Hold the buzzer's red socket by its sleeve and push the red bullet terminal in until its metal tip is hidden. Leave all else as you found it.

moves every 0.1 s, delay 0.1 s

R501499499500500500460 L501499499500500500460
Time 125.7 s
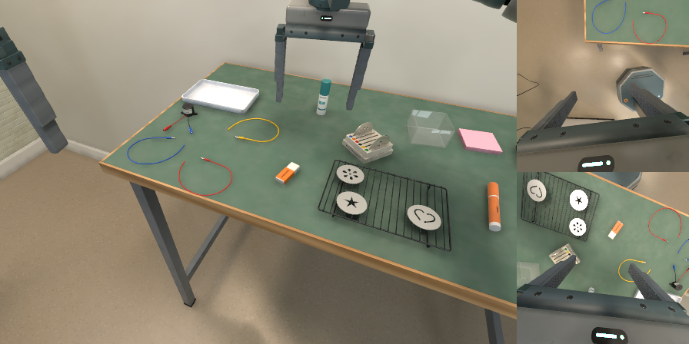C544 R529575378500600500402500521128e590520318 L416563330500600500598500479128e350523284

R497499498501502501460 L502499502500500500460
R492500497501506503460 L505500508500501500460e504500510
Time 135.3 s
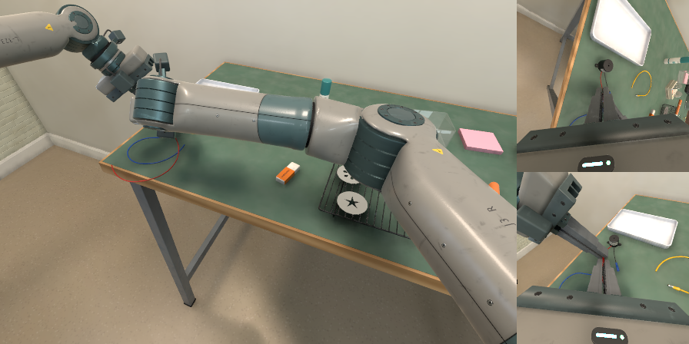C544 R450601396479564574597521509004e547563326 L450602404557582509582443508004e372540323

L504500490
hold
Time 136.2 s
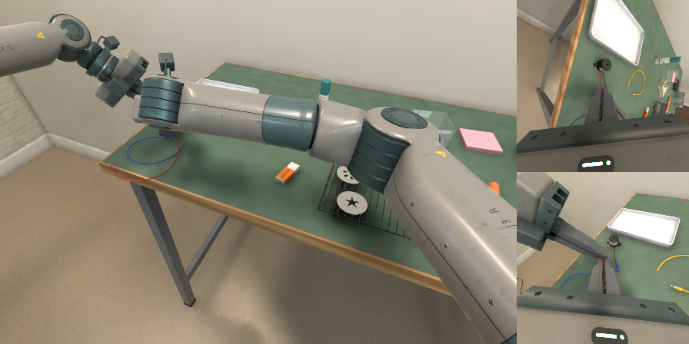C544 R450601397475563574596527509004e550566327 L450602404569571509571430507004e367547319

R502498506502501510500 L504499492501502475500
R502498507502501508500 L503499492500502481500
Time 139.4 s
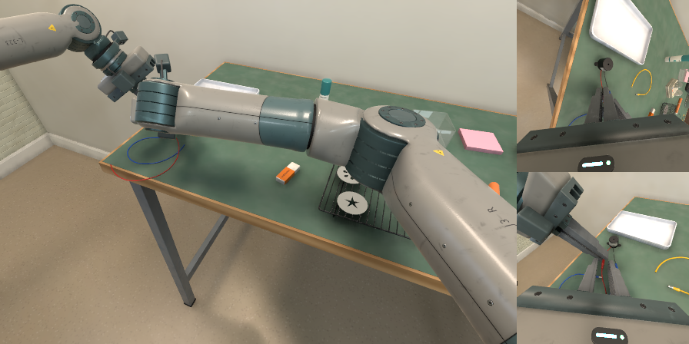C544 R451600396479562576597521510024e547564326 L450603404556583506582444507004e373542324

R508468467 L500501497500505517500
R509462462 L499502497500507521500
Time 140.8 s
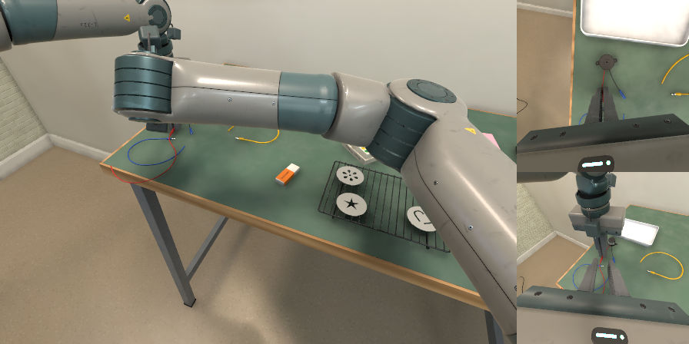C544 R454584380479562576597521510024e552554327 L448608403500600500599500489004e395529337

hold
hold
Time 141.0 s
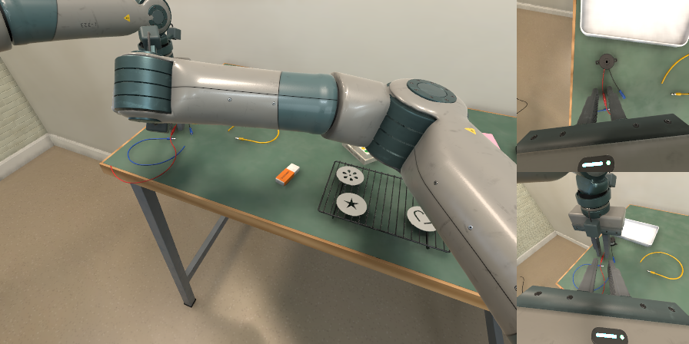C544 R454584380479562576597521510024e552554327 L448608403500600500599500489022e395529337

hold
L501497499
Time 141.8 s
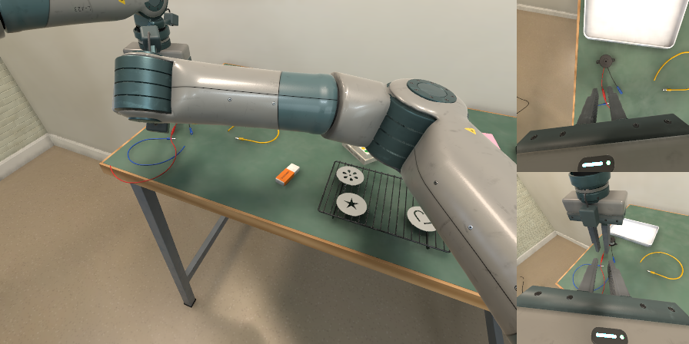C544 R454584380479562576597521510024e552554327 L448599403500600500599500489022e395526336

L500461498
L500471499
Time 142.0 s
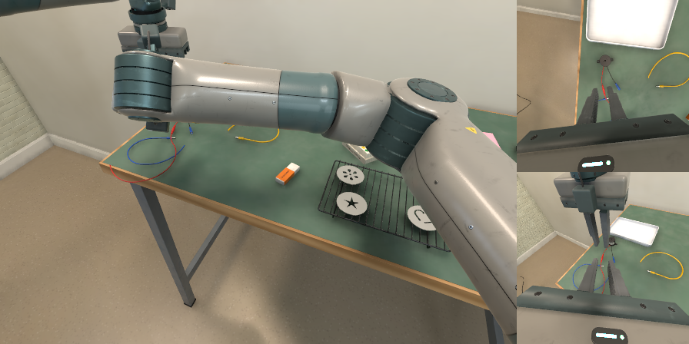C544 R454583380479562576597521510024e552554327 L448589403500600500599500489022e396520335

L501483499
L501491499
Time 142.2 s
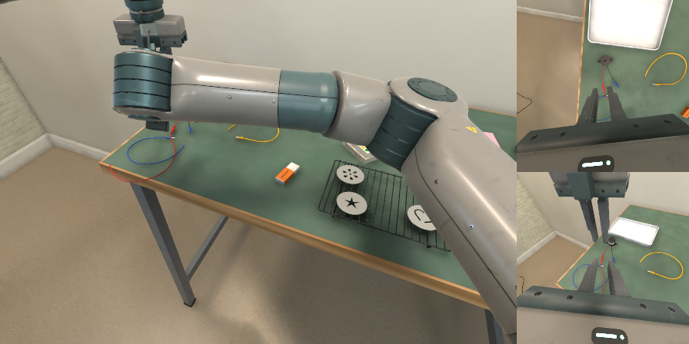C544 R454583380479562576597521510024e552554327 L448586403500600500599500489022e396519334

hold
hold
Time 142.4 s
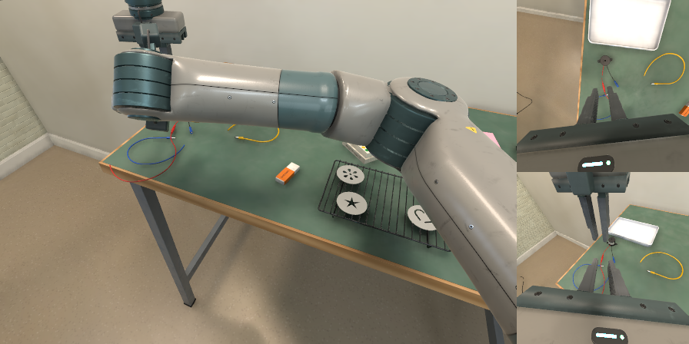C544 R454583380479562576597521510024e552554327 L448585403500600500599500489022e397518334

hold
hold
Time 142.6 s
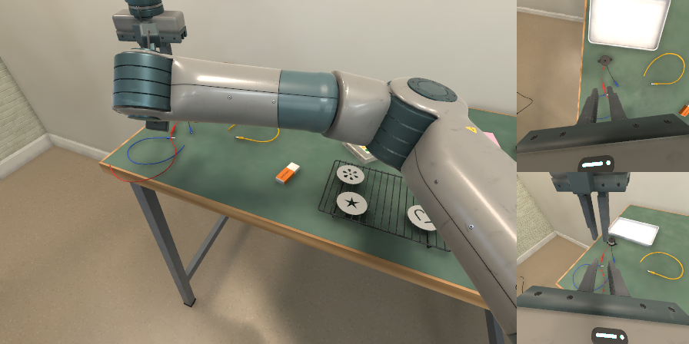C544 R454583380479562576597521510024e552554327 L448585403500600500599500489022e397518334

hold
hold
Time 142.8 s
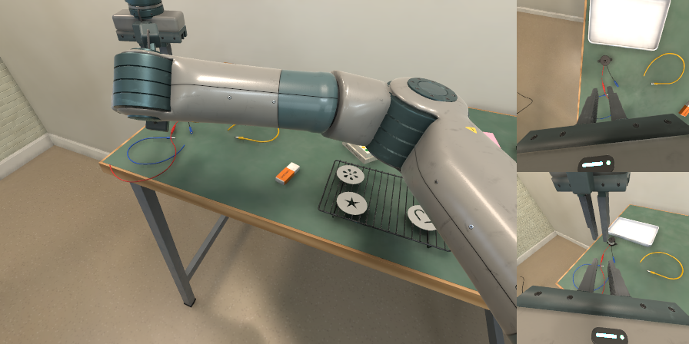C544 R454583380479562576597521510024e552554327 L448585403500600500599500489022e397518334

hold
hold
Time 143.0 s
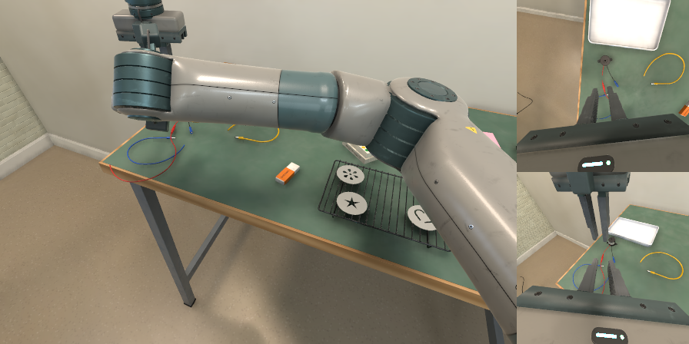C544 R454583380479562576597521510024e552554327 L448585403500600500599500489022e397518334

hold
hold
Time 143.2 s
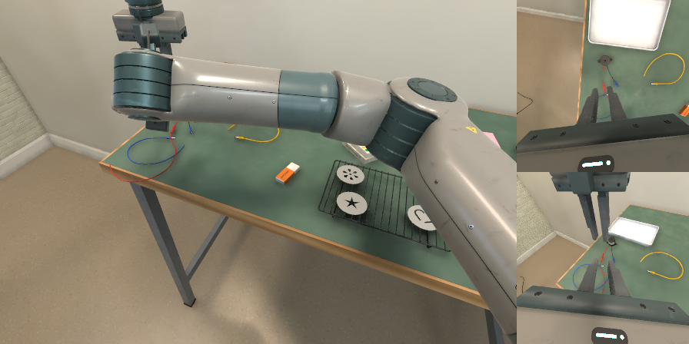C544 R454583380479562576597521510024e552554327 L448585403500600500599500489022e397518334

done
